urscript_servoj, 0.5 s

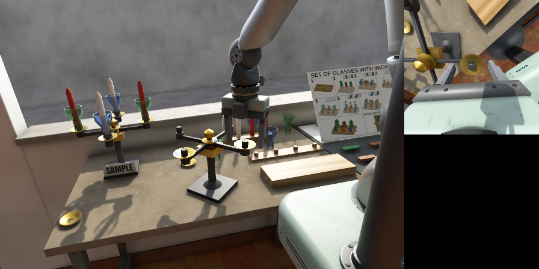R joints -35 9 3 134 0 36 77, 314 211 192, 0 1 -100, -64 -77 -1, 78. Torso joints 470. Base. Camera -282 416 488, 91 -14 -40, -18 -98 -7
servoj([-0.6079, 0.1519, 0.0446, 2.3419, 0.0047, 0.6365, 1.3440])
rq_move(74)
set_torso([0.470])
set_base([0.000, 0.000, 0.0000])

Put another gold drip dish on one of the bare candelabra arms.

servoj([-0.6683, 0.1064, 0.0981, 2.1461, 0.0336, 0.8864, 1.5087])
